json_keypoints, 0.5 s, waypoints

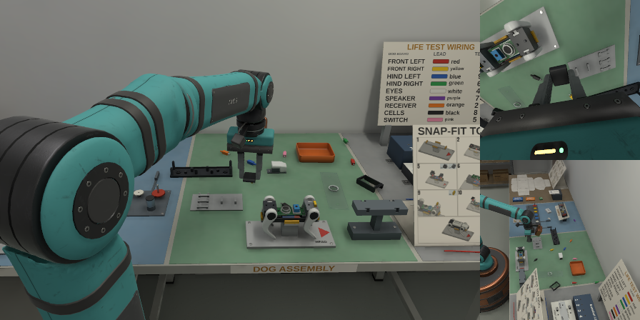R 557 -50 140, 1 0 -100, -14 99 0, 32. Camera -208 -238 616, 84 24 -48, 27 -96 0
{"arm": {"points": [555.8, -50.2, 260.3, 560.5, -75.3, 140.3, 553.4, -24.3, 140.4]}}

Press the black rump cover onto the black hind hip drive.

{"arm": {"points": [498.4, -115.9, 250.4, 505.6, -138.6, 130.4, 492.3, -93.9, 130.3]}}
